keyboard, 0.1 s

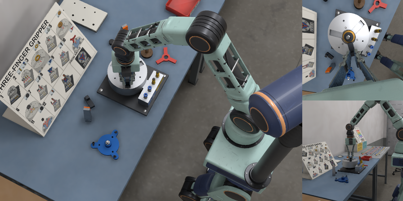R -72 1709 813, 0 100 0, 100 0 5, 13. Base. Camera 1849, 1 92 39, 100 -1 0

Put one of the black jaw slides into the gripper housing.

> f3 x13
